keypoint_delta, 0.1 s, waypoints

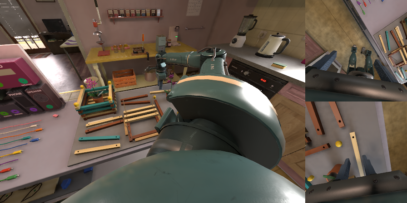R 53 434 635, -1 100 0, -19 0 98, 36. L -387 107 -36, 0 100 0, 52 0 86, 110. Base. Head -59 43. Camera 513, 0 68 73, 100 0 0

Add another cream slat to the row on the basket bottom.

R507500506503500499501500499 L499501500 B500500500 E503499
